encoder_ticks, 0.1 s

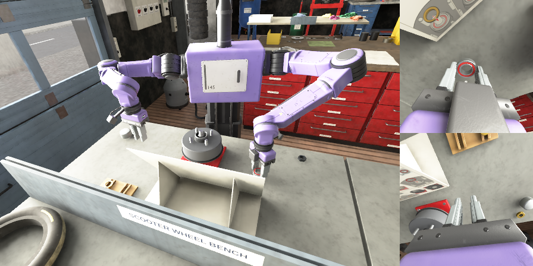R joints 128 90 57 130 -48 -115 -80, 376 -342 176, 0 1 -100, -38 -93 -1, 22. L joints 108 38 54 114 -66 -73 29, 434 136 48, 0 0 -100, -88 -47 0, 46. Torso joints 820. Base. Camera 1030 -16 672, -80 -10 -59, -8 99 -7
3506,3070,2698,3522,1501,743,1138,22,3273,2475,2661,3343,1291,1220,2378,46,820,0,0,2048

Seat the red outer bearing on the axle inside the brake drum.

3505,3070,2698,3522,1500,743,1137,22,3319,2411,2703,3381,1358,1187,2470,36,821,0,0,2048
